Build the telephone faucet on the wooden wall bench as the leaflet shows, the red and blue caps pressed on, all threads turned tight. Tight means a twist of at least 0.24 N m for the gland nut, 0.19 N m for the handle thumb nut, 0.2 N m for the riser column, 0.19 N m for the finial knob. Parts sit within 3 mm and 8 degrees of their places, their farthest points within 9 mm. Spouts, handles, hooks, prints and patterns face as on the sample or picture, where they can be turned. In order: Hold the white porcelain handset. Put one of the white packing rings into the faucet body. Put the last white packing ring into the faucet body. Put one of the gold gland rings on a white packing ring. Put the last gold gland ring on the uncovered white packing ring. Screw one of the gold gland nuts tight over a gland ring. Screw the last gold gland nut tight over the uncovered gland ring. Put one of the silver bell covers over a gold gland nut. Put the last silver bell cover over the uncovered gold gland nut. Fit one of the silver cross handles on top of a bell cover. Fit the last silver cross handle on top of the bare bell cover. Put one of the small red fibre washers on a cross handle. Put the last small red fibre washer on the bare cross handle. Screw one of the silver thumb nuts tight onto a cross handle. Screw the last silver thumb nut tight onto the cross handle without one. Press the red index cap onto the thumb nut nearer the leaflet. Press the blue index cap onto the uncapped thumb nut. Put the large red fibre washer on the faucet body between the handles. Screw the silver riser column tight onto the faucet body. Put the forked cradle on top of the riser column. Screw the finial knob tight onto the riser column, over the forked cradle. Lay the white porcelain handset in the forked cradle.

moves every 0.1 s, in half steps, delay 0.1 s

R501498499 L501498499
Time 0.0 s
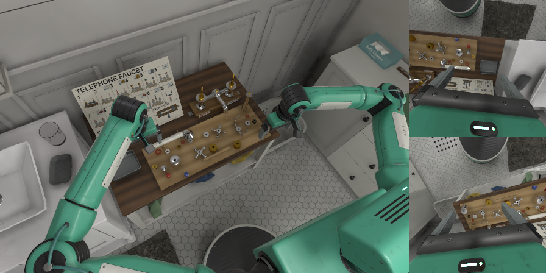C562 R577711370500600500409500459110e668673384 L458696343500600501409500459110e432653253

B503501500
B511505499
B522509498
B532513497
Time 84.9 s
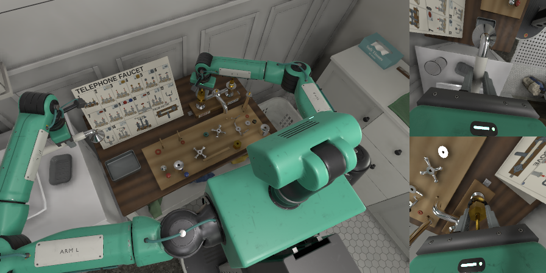C562 R508755443499600500411499546035e599685417 L396702348500600500550500413023e397661255

R504498498499614499500
R506498497499614499500
R507498498499612499500
R507498498499614499500
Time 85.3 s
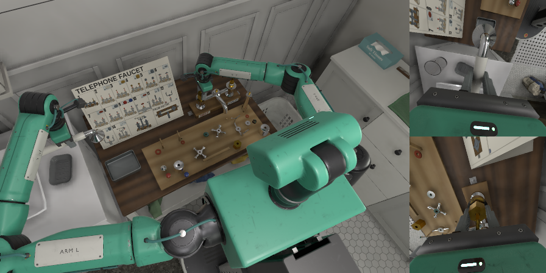C562 R508755443499600501468499595035e599686416 L396702348500600500550500413023e397661255

R507498498499614499500
R506498500497614497500
R506498500496614499500
R506496500497614500500
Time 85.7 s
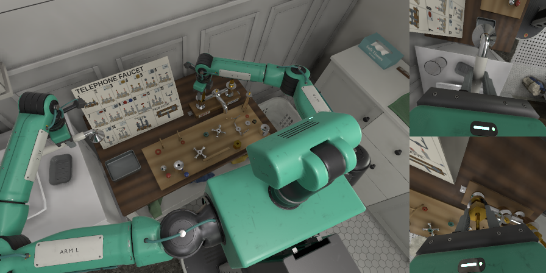C562 R508755443499600501552499586035e599688416 L396702348500600500550500413023e397661255

R506496500497614500500
R506496500496614502500
R506496500496614502500
R506496500496614502500
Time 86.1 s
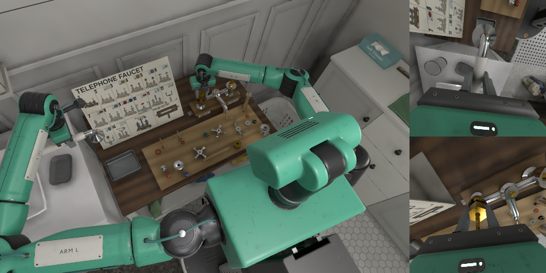C562 R508755443500600501600500504035e599691415 L396702348500600500550500413023e397661255

R506496500497614503500
R506496500497614503500
R506496500497614503500
R506496500497616503500
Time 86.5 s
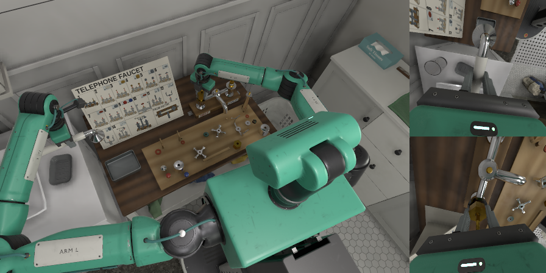C562 R508755443501600501575500434035e598693414 L396702348500600500550500413023e397661255

R506496500499616504500
R506496500499604504500
R506496500500564503500
R506496500500524503500
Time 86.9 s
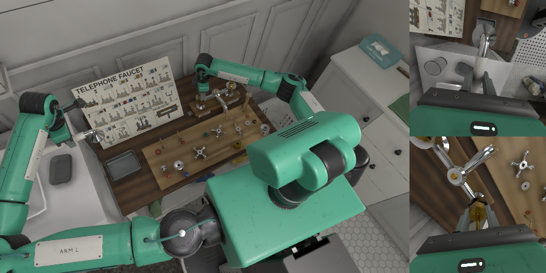C562 R508755443501600500503500400035e598697413 L396702348500600500550500413023e397661255

hold
hold
R506496500500500503512
hold
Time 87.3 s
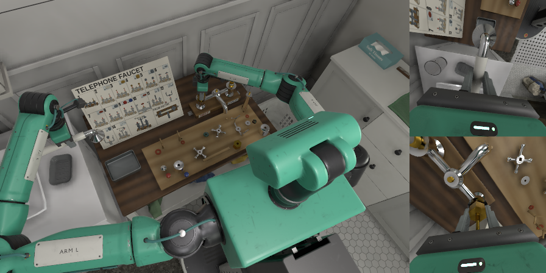C562 R508755443501600500500500400039e598697413 L396702348500600500550500413023e397661255

hold
R503498500500498503500
R501498499500490503500
R501498499500454500500
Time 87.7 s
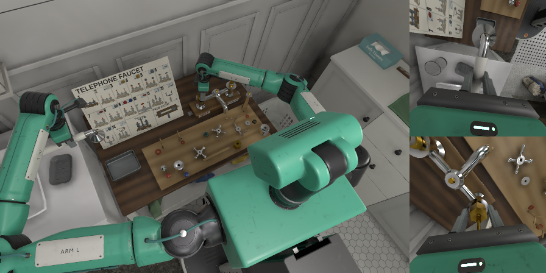C562 R509755443499600500503500400047e599697413 L396702348500600500550500413023e397661255

R501498499500412500500
R503498497501394501500
R504498498501392501500
R503496500500390500500
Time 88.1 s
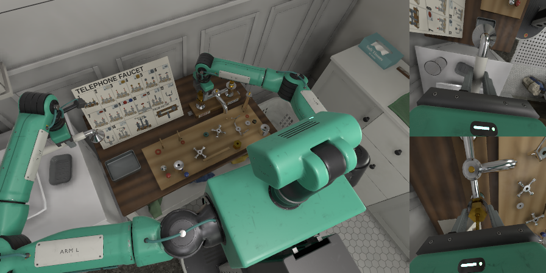C562 R509755443500600500562500422047e599695414 L396702348500600500550500413023e397661255

R501496499500390500500
R503498497501390501500
R503498497500392503500
R504498498500392500500
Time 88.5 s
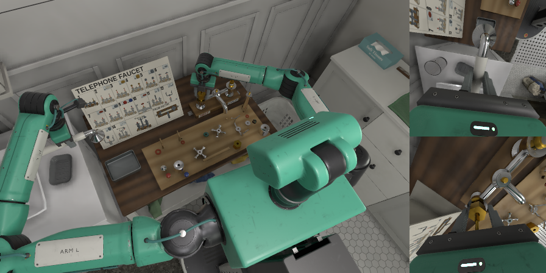C562 R509755443500600500600500494047e599692415 L396702348500600500550500413023e397661255

R503498500500390500500
R501498499501390501500
R501498499500392503500
R504498498499392501500
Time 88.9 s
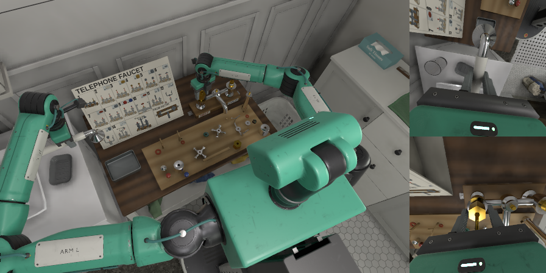C562 R508755443500600500571500570047e599689416 L396702348500600500550500413023e397661255

R504498498500390500500
R501498499501390501500
R501498499501392501500
R504498498501392501500
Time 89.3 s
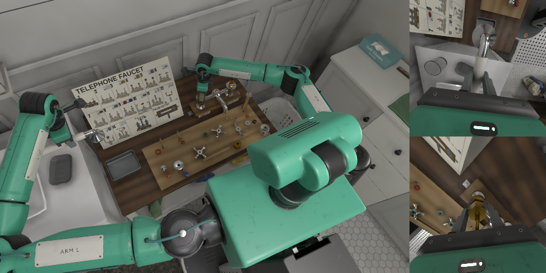C562 R509755443500600500485500599047e598687416 L396702348500600500550500413023e397661255

R504496498499392501500
R503498497500392500500
R503498497501398501500
R501498499500436500500
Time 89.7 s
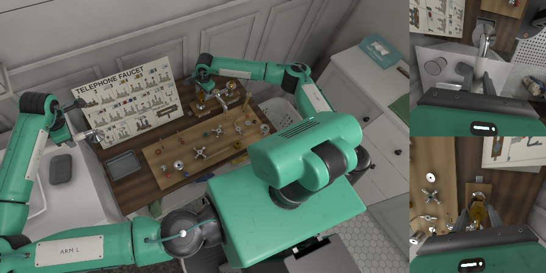C562 R509755443500600500423500564047e598685416 L396702348500600500550500413023e397661255

hold
R501498499500498500500
R504498498
R504498498499500501460
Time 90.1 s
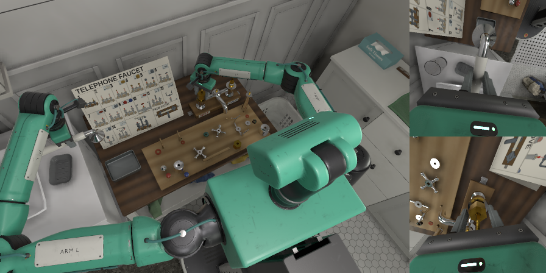C562 R509755443500600500413500549047e598685417 L396702348500600500550500413023e397661255

R504498498499500501460
R503498500501500501460
R506498497501500499490
R506498497501508499490
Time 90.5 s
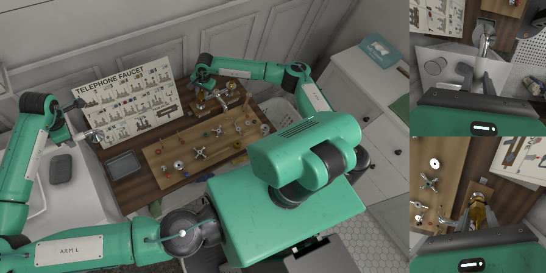C562 R508755443499600500413500549035e599685417 L396702348500600500550500413023e397661255

R504498498500546500490
R504498498500588500500
R504498498499606499500
R504498498499610499500
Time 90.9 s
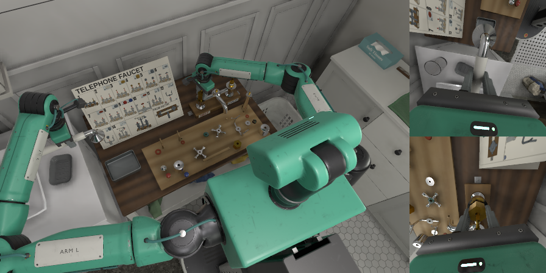C562 R508755443499600500443499582035e599686416 L396702348500600500550500413023e397661255

R504498498499610499500
R504498498499608499500
R504496498499608499500
R504496498496608499500
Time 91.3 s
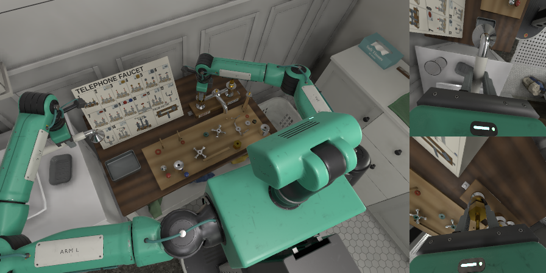C562 R508755443499600501533499594035e599688416 L396702348500600500550500413023e397661255

R504496498496610499500
R504496498496610499500
R504496498496608502500
R506496500496608502500
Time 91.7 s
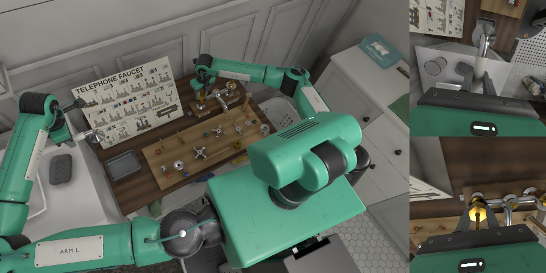C562 R508755443500600502588499548035e599690416 L396702348500600500550500413023e397661255

R506496500496608502500
R506496500496610502500
R504496498496610502500
R506496500497608503500
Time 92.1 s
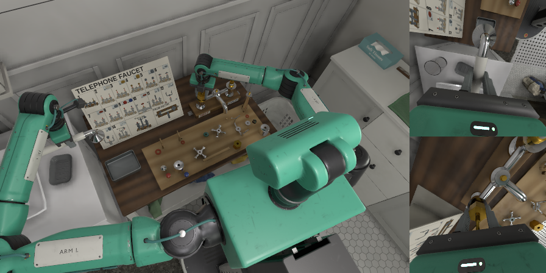C562 R508755443501600502594500467035e599692415 L396702348500600500550500413023e397661255

R504496501497608503500
R504496501497610503500
R504496501499610504500
R504496501499602504500
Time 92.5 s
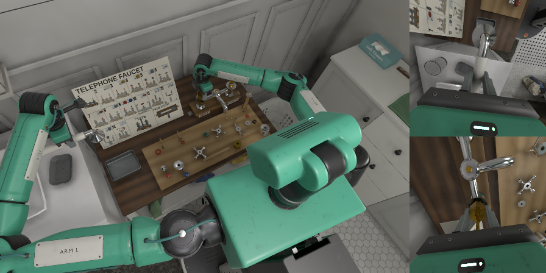C562 R508755443501600501539500408035e598695414 L396702348500600500550500413023e397661255

R504496501499564504500
hold
hold
hold
